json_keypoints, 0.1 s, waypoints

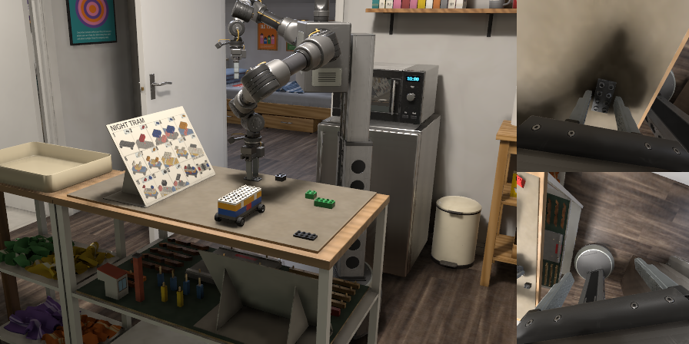R 404 -215 351, 0 0 -100, 0 -100 0, 110. L 339 315 30, 0 0 -100, -48 -88 0, 40. Base. Camera 376 2264 637, -3 -96 -29, -100 3 0
{"right": {"points": [403.6, -215.5, 471.3, 403.7, -150.5, 351.3, 403.5, -280.5, 351.3]}, "left": {"points": [339.5, 314.7, 149.9, 324.8, 288.5, 29.8, 353.9, 341.5, 29.9]}, "base": [0.0, 0.0, 0.000]}

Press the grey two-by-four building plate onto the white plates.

{"right": {"points": [403.5, -215.3, 471.3, 403.6, -150.2, 351.3, 403.5, -280.2, 351.3]}, "left": {"points": [339.4, 314.8, 151.2, 324.8, 288.5, 31.2, 353.8, 341.6, 31.3]}}
